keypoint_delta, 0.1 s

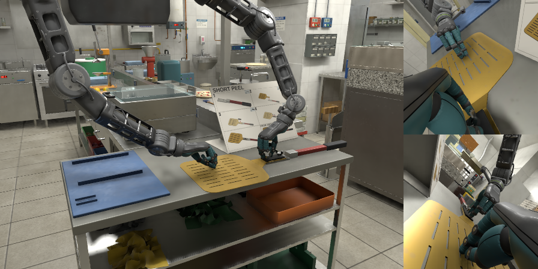R 31 472 1096, 54 84 5, 80 -52 29, 0, tips 15 50 122, 25 52 126, 6 54 126, -10 42 59. L 255 451 1156, 0 100 -1, 92 1 38, 10, tips 16 -29 124, 15 -65 126, 6 -44 74, -10 -40 66. Base. Camera 484, 0 30 95, 100 1 0

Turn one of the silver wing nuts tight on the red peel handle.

R499506500497502500498502500t501498500i498494498m500494497r500500500 L501500499497500487501500518t499500501i500501500m500500499r500500499 B500500500
